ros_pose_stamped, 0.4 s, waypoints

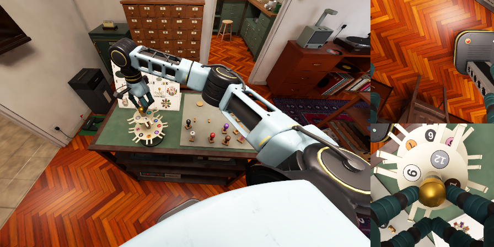R 556 -40 232, 0 0 -100, 88 48 0, 22, tips 18 -19 130, 19 19 131, -19 5 128, -19 -6 128. L 292 450 398, 0 0 -100, 0 -100 0, 112, tips 19 66 131, 19 -66 131, -19 -66 131, -19 66 131. Base. Head -26 52. Camera 120 -31 622, 55 -27 -79, -44 -90 0
right_pose: {position: {x: 0.5562, y: -0.0399, z: 0.2324}, orientation: {x: 0.512, y: 0.859, z: -0.001, w: 0.000}}
right_gripper: {position: 0.0215}
right_thumb: {thumb_x: 0.0184, thumb_y: -0.0187, thumb_z: 0.1304}
right_index: {index_x: 0.0186, index_y: 0.0190, index_z: 0.1307}
right_middle: {middle_x: -0.0186, middle_y: 0.0050, middle_z: 0.1280}
right_ring: {ring_x: -0.0186, ring_y: -0.0061, ring_z: 0.1279}
left_pose: {position: {x: 0.2921, y: 0.4503, z: 0.3983}, orientation: {x: -1.000, y: 0.001, z: 0.002, w: 0.001}}
left_gripper: {position: 0.1117}
left_thumb: {thumb_x: 0.0186, thumb_y: 0.0661, thumb_z: 0.1310}
left_index: {index_x: 0.0186, index_y: -0.0661, index_z: 0.1310}
left_middle: {middle_x: -0.0186, middle_y: -0.0661, middle_z: 0.1310}
left_ring: {ring_x: -0.0186, ring_y: 0.0661, ring_z: 0.1310}
base: {forward: 0.0000, left: 0.0000, turn_left: 0.000}
head: {pan: -0.451, tilt: 0.916}

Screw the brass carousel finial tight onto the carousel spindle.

right_pose: {position: {x: 0.5469, y: -0.0427, z: 0.2328}, orientation: {x: 0.729, y: 0.684, z: -0.002, w: -0.003}}
right_gripper: {position: 0.0068}
right_thumb: {thumb_x: 0.0185, thumb_y: -0.0047, thumb_z: 0.1253}
right_index: {index_x: 0.0186, index_y: -0.0019, index_z: 0.1227}
right_middle: {middle_x: -0.0186, middle_y: -0.0077, middle_z: 0.1213}
right_ring: {ring_x: -0.0186, ring_y: 0.0064, ring_z: 0.1214}
left_pose: {position: {x: 0.2922, y: 0.4508, z: 0.3980}, orientation: {x: -1.000, y: -0.001, z: 0.000, w: 0.000}}
base: {forward: 0.0001, left: 0.0001, turn_left: 0.000}
